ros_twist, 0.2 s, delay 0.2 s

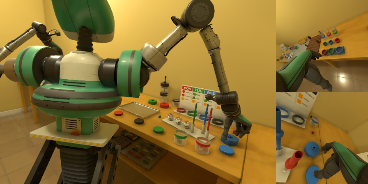R 139 -662 66, 0 -2 -100, 48 -87 1, 72, tips 15 3 124, 23 90 125, 6 90 125, -10 40 66, -22 39 59. L 379 382 340, 0 0 -100, -100 0 0, 96, tips 15 12 123, 21 -106 124, 4 -106 125, -13 -107 122, -28 -104 102. Base. Camera -507 -305 408, 96 14 -25, 15 -99 5

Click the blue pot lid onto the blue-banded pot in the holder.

right_twist: {linear: {x: -0.030, y: 0.021, z: -0.013}, angular: {x: 0.00, y: 0.00, z: 0.00}}
right_gripper: {position: 0.072}
right_thumb: {thumb_x: 0.000, thumb_y: 0.000, thumb_z: 0.000}
right_index: {index_x: 0.000, index_y: 0.000, index_z: 0.000}
right_middle: {middle_x: 0.000, middle_y: 0.000, middle_z: 0.000}
right_ring: {ring_x: 0.000, ring_y: 0.000, ring_z: 0.000}
right_little: {little_x: 0.000, little_y: 0.000, little_z: 0.000}
left_twist: {linear: {x: 0.000, y: 0.000, z: 0.000}, angular: {x: 0.00, y: 0.00, z: 0.00}}
left_gripper: {position: 0.096}
left_thumb: {thumb_x: 0.000, thumb_y: 0.000, thumb_z: 0.000}
left_index: {index_x: 0.000, index_y: 0.000, index_z: 0.000}
left_middle: {middle_x: 0.000, middle_y: 0.000, middle_z: 0.000}
left_ring: {ring_x: 0.000, ring_y: 0.000, ring_z: 0.000}
left_little: {little_x: 0.000, little_y: 0.000, little_z: 0.000}
cmd_vel: {linear: {x: 0.000, y: 0.000}, angular: {z: 0.00}}
